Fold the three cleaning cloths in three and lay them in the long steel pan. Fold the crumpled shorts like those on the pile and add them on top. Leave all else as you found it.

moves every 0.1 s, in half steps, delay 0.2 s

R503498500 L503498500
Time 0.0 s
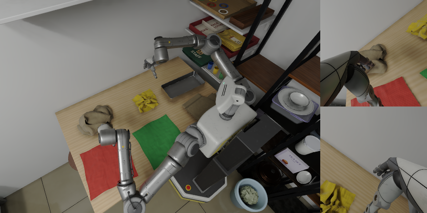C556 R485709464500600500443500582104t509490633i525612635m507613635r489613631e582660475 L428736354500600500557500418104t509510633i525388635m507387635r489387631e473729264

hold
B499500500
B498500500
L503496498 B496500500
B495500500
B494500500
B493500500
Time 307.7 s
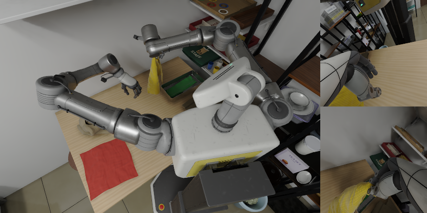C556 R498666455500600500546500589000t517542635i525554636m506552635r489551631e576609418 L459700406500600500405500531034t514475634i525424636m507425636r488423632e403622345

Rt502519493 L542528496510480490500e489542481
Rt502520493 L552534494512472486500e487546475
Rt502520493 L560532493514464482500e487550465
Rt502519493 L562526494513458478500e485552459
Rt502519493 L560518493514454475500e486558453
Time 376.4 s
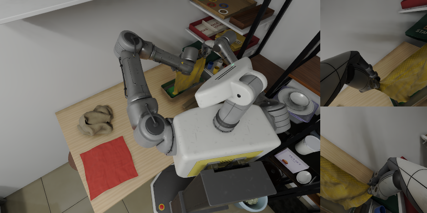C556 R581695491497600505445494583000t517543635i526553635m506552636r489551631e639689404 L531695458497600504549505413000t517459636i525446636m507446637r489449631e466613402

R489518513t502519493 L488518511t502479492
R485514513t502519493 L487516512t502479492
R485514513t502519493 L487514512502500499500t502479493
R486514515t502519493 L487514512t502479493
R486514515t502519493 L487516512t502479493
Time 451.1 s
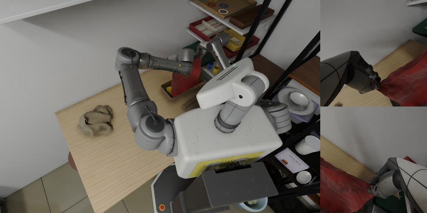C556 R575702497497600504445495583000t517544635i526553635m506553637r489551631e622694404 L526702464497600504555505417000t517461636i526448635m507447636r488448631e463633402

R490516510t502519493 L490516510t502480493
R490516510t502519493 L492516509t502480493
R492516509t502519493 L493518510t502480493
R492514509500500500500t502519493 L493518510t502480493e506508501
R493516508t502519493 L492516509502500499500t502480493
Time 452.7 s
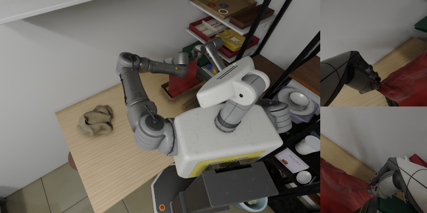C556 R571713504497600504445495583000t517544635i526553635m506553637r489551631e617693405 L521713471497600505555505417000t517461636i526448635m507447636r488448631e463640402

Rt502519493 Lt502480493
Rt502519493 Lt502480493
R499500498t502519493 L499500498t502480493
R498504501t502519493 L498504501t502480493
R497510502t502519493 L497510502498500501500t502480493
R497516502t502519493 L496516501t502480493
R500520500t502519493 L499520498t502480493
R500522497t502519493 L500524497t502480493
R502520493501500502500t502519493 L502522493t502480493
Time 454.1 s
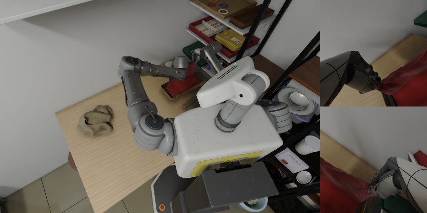C556 R571722504497600504445495583000t517544635i526553635m506553637r489551631e617696403 L521721471497600504555505417000t517461636i526448635m507447636r488448631e464645401

R513516478t502519493 L512514479t502480493
R512514479t502519493 L512514479t502480493
R512516479t502519493 L512516479t502480493
R510514480t502519493 L512516479t502480493
R510516480t502519493 L510516480t502480493
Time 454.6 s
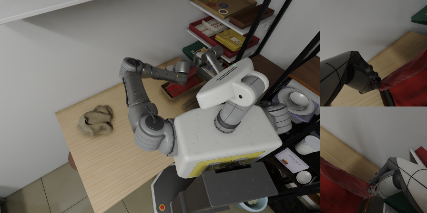C556 R574726499497600504445494583000t517544635i526553635m506553637r489551631e621702398 L524726466497600504555505417000t517461636i526448635m507447636r488448631e465648402

R510514480t502519493 L510514480t502480493
R512516479t502519493 L510514480t502480493
R511514477t502519493 L512516479t502480493
R510516480t502519493 L512516479t502480493
R510516480t502519493 L510516480t502480493
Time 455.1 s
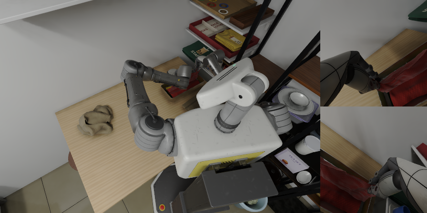C556 R577731495497600504445494583000t517544635i526553635m506553637r489551631e624706394 L527730462497600504555505417000t517461636i526448635m507447636r488448631e467651401

R510516483t502519493 L509516481t502480493
R508516484t502519493 L508518484t502480493e510510500
R506516488t502519493 L506518488t502480493
R504520489t502519493 L503520490t502480493
R503522490t502519493 L503522490t502480493
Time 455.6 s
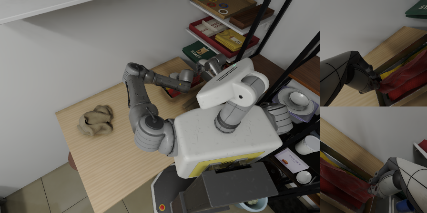C556 R580735491497600504445495583000t517544635i526553635m506553637r489551631e626709389 L530735457497600504555505417000t517461636i526448635m507447636r488448631e469655401

R501520494t502519493 L502520493t502480493
R499516496t502519493 L501516494t502480493
R499514496t502519493 L499514496t502480493
R499508496t502519493 L498508497t502480493
Rt502519493 Lt502480493
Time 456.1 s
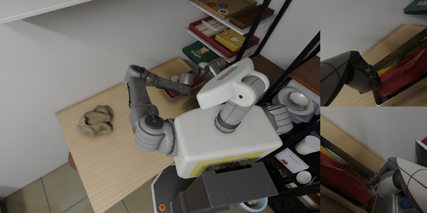C556 R581741489497600504445495583000t517544635i526553635m506553637r489551631e627711387 L531741456497600504555505417000t517461636i526448635m507447636r488448631e470658401

Rt502519493 Lt502480493
Rt502519493 Lt502480493
Rt502519493 Lt502480493
R499500498t502519493 L499502498t502480493
R499504498499500498500t502519493 L499506498499500498500t502480493
R497508500t502519493 L497508500t502480493
R497508500t502519493 L497508500t502480493
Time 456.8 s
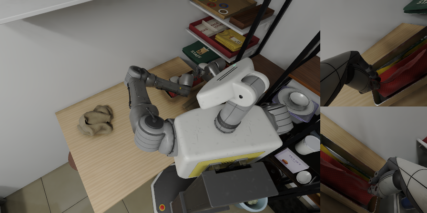C556 R581742489497600504445495583000t517544635i526553635m506553637r489551631e627712386 L531742456497600504555505417000t517461636i526448635m507447636r488448631e470660401

R497508500499500498500t502519493 L497510500499502498500t502480493
R497508500t502519493 L497510500t502480493
R496508501499500498500t502519493 L494510502499500498500t502480493
R496508501499500498500t502519493 L494510502t502480493e503502500
R497506502498500497500t502519493 L497508502499500498500t502480493
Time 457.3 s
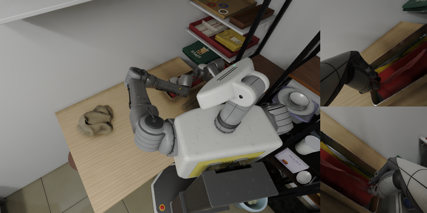C556 R581745489498600503445496583000t517544635i526553635m506553637r489551631e626711387 L531745456498600503555503416000t517461636i526448635m507447636r488448631e470661400

R497506502t502519493 L497506502498500497500t502480493
R495506504496500498500t502519493 L495508504498500497500t502480493
R494508502t502519493 L495508504498500497500t502480493
R495508504496500498500t502519493 L495508504498500497500t502480493
R495506504498500497500t502519493 L495506504498500497500t502480493
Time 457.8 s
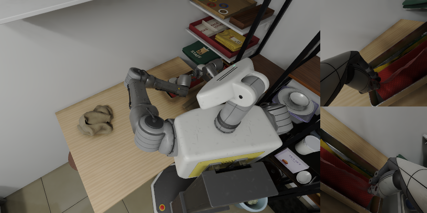C556 R580748490500600501445499583000t517544635i526553635m506553637r489551631e624711389 L530748457500600501555501417000t517461636i526448635m507447636r488448631e470662400

R495506506498500497500t502519493 L494506505496500498500t502480493
R494506505498500497500t502519493 L494506505496500498500t502480493
R494508505496500498500t502519493 L494506505496500498500t502480493
R494506505496500498500t502519493 L494506505498500497500t502480493
R495504506496500498500t502519493 L494506505498500497500t502480493
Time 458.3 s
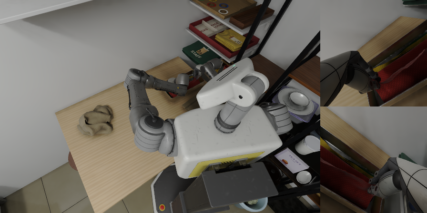C556 R579750492502600498444503583000t517544635i526553636m506553637r489551631e622709391 L529750459502600498555497417000t517461636i526448635m507447636r488448631e470663399

R494506505498500497500t502519493 L494508505496500498500t502480493
R494506505498500497500t502519493 L494508505496500498500t502480493
R494506505496500498500t502519493 L494506505498500497500t502480493
R495504506496500498500t502519493 L494506505498500497500t502480493
R494506505495500496500t502519493 L495506506495500496500t502480493
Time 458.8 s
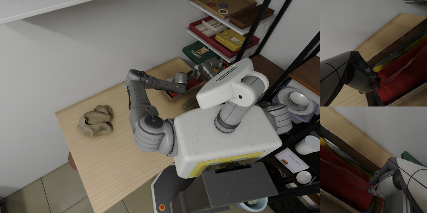C556 R577753494504600494445507583000t517544635i526553636m506553637r489551631e619706394 L528753461504600494555493417000t517461636i526448635m507447636r488448631e469664399

R495504506t502519493 L495504506t502480493
R495504506498500497500t502519493 L495504506496500498500t502480493
R495504506496500495500t502519493 L494504505496500498500t502480493
R492502506495500496500t502519493 L495504506496500495500t502479493
R492504506496500498500t502519493 L492504506496500495500t502479493
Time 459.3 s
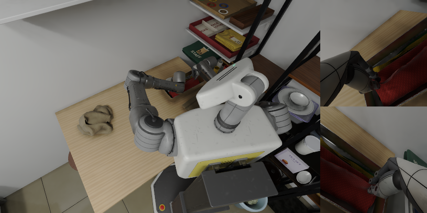C556 R576755496506599490445512583000t517544635i526553636m506553637r489551631e616703398 L526755463507599490555488417000t517461636i526448635m507447636r488448631e469665399

R494504505496500498500t502518493 L492506506495500496500t502480493
R494504505496500495500t502518493 L493504508496500498500t502480492e508496501
R495504506496500495500t502518493 L495504506496500498500t502480493
R493502508495500496500t502518493 L493502508495500496500t502479493
R495502506495500496500t502518493 L492504506495500496500t502479493
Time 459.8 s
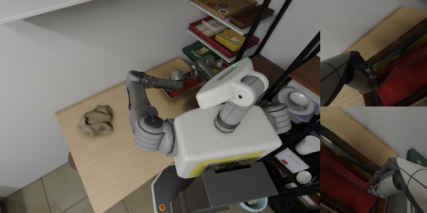C556 R575757498510599486445517582000t517544635i526553636m506553637r489551631e611699402 L525756465510599486554483418000t517461635i526448635m507447636r488448631e470665399

R494500505496500498500t502519493 L492504506496500498500t502479493
R494500502498500497500t502519493 L495502504t502479493
R497498500t502518493 L498498501499500498500t502479493
Rt502518493 Lt502479493
Rt502518493 L498498497t502479493
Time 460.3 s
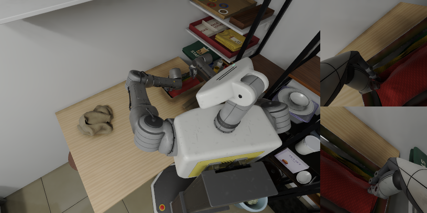C556 R574758500512598482446522581000t517544635i526553636m506553637r489551631e606693406 L524758467512598482554478419000t517461635i526448635m507447636r488448631e471665399

Rt502519493 Lt502479493
Rt502519493 Lt502479493
Rt502519493 Lt502479493
R501496494t502519493 Lt502479493
Rt502519493 Lt502479493
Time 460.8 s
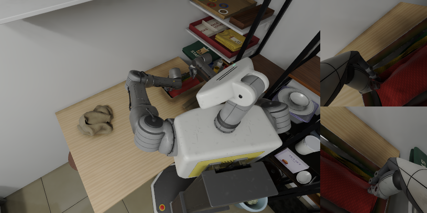C556 R573758501513597482446522581000t517544635i526553636m506553637r489551631e606693406 L523758467513598482554478419000t517461636i526448635m507447636r488448631e470665399

Rt502519493 Lt502480493
Rt502519493 Lt502480493
Rt502519493 Lt502479493
Rt502519493 Lt502479493
Rt502519493 Lt502479493
R499498498t502519493 L499498498t502480493
R499498498498500501500t502519493 L498500501499500498500t502480493
R497498500497500500500t502519493 L497500502497500500500t502479493
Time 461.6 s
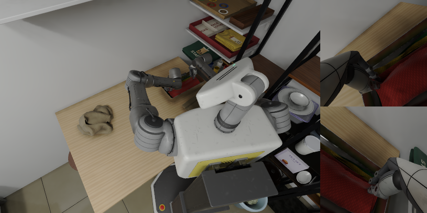C556 R574758500513597482446522581000t517544635i526553636m506553637r489551631e606693406 L523758467513598482554478419000t517461636i526448635m507447636r488448631e470665399

R497500500t502519493 L497500502497500500500t502479493
R496502498498500497500t502519493 L495500504497500500500t502479493
R499500498t502519493 L495502504496500498500t502480492
R497498500497502500500t502519493 L497502502t502480492
Rt502518493 L497500500t502479493
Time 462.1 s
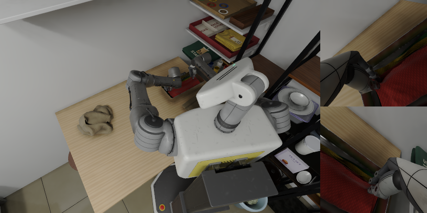C556 R573759501514597480446525580000t517544635i526553636m506553637r489551631e604690408 L523759468513597479554476419000t517461636i526448635m507447636r488448631e471665399

Rt502518493 Lt502479493
Rt502519493 Lt502479493
Rt502519493 Lt502479493
Rt502519493 Lt502479493
Rt502518493 Lt502479493
Rt502518493 Lt502479493
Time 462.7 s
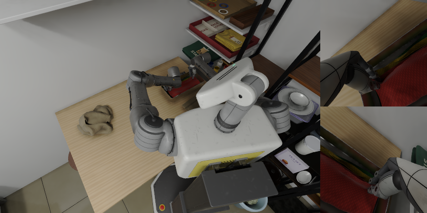C556 R573759502513597478447525581000t517544635i526553636m506553637r489551631e602688409 L522759469514597479554474419000t517461635i526449635m507447636r488448631e472666399

Rt502519493 Lt502479493
Rt502519494 Lt502479493
Rt502518494 Lt502480493i496509496
Rt501513495i497494497m500497497r500503500 Lt502485495i497504498m499503498r500497501
Rt500501498i499506501m500506499r500508500 Lt500495497i499494500m499494499r500491501
Rt499492499i499511500m500510498r500514501 Lt499504499i500492500m500489499r500490500
Rt498489500i500514501m500513500r500509500 Lt499507499i500486500m500487499r500487500
Rt498490501i499509499m500509500r500508500 Lm500491500r500492500
Rt499495500i500503499m500504500 Li500494500
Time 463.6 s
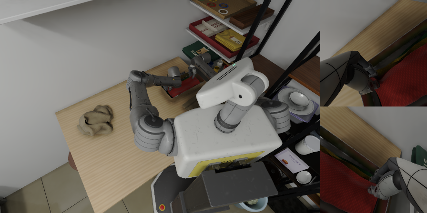C556 R573759502513597478447525581000t518544634i526558636m506557636r489557631e602688409 L522759469514597479554474419000t517459634i525444635m506444635r488443632e472666399

Rt500499500 Lt500501500i500499500
Ri500499500
Lm500501500
hold
hold
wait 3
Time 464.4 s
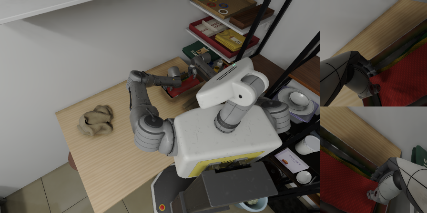C556 R573759502513597478447525581017t516534634i525567635m506567635r489567631e602688409 L522759469514597479554474419017t516466634i525433635m506434635r488433632e472666399

hold
R500496493 L500498497
hold
hold
L500496497
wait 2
R499496496503500500500 L499498498503500500500
R499496496504498502500 L499496498504500502500
R499496496508498504500 L497496500508500504500
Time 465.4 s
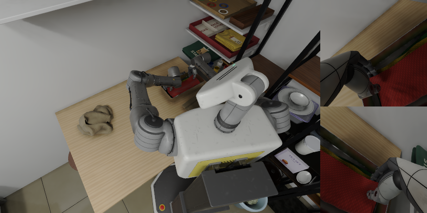C556 R573759501513597478447525581017t516534634i525567635m506567635r489567631e602688409 L522759469514597479554474419017t516466634i525433635m506434635r488433632e472666399

R499494496509500506500 L498494501509500506500
R499492498512500506500 L498494501510500507500
R498492501513500508500 L498492501513500508500
R497492500513500508500 L497492502513500508500
R496492501512500509500 L497490502513500508500
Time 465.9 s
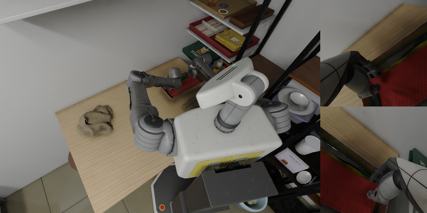C556 R572758502511598484446519582017t516534634i525567635m506567635r489567631e606693406 L522758470511598484554481418017t516466634i525433635m506434635r488433632e472666399

R496490501512500509500 L497490502513500508500
R497490502512500509500 L497490502512500506500
R496488501510500507500 L497490502510500507500e511496504
R496488501509500506500 L497490502508500507500
R497488502509500506500 L497490502509500506500
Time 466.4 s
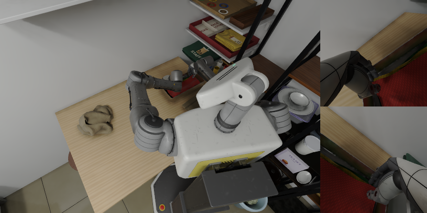C556 R571756504503600496445505583017t516534634i525567635m506567635r489567631e610699402 L521756472503600496555495417017t516466634i525433635m506434635r488433632e471666399

R497488502509500506500 L497490500508500504500
R497488500506500505500 L497488500506500505500
R497488500505500504500 L498488501506500505500
R498486501505500504500 L498488501505500504500
R498486501507500502500 L498488501507500502500
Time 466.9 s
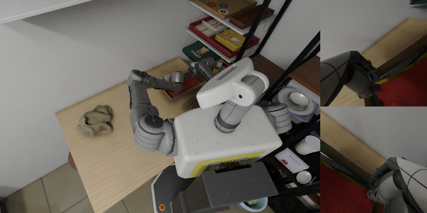C556 R570754505498600504445496583017t516534634i525567635m506567635r489567631e612701399 L520754473498600504555504417017t516466634i525433635m506434635r488433632e472665399

R497486500505500504500 L498486501
R496486498 L499486498504500502500
R499486498 L499486498501500502500
R500486497 L498486497
R500486497 L499486498
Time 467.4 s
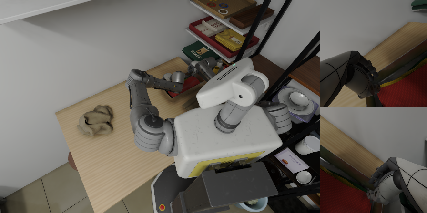C556 R569751506495600508445491583017t516534634i525567635m506567635r489567631e613702398 L520751474495600508555509417017t516466634i525433635m506434635r488433632e471664400

R499486496 L499486498
R498484497 L499486498
R500486497 L500486497
R500484497 L500486497
R500486497 L499486496
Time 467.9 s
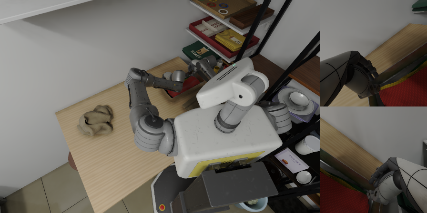C556 R569748506495600508445491583017t516534634i525567635m506567635r489567631e614702399 L520748474495600508555509417017t516466634i525433635m506434635r488433632e470662400

R499486496 L499486496
R499486496 L499486496e504488505
R499486496 L500486497
R499484496499500498500 L500486497499500498500
R499484496 L499486496
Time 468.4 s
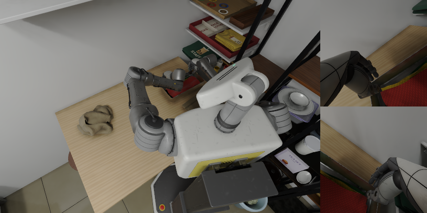C556 R570745506495600508445491583017t516534634i525567635m506567635r489567631e614702399 L520745474495600508555510417017t516466634i525433635m506434635r488433632e470660400

R499486496 L499486496497500500500
R501486494499500498500 L501486494
R502486496 L504486495499500498500
R502484496499500498500 L501486494499500498500
R501486494 L501486494
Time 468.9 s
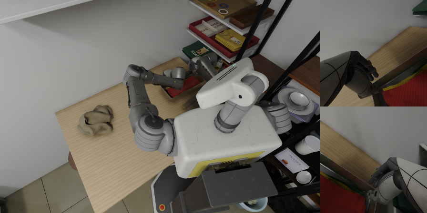C556 R570742505496600507445492583017t516534634i525567635m506567635r489567631e615701399 L520742473496600507555508417017t516466634i525433635m506434635r488433632e469657401

R501486494497500500500 L501486494499500498500
R501486494497500500500 L501488494497500500500
R501486494 L501488494496500498500
R501488494499500498500 L501490494
L499492496
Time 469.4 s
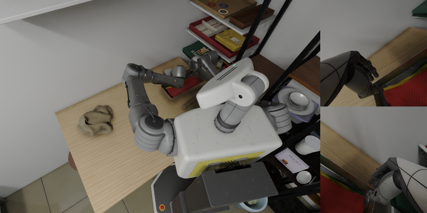C556 R570739505497600505445494583017t516534634i525567635m506567635r489567631e616700400 L521739472497600505555506417017t516466634i525433635m506434635r488433632e468655401

L500496497
R500498497
hold
hold
hold
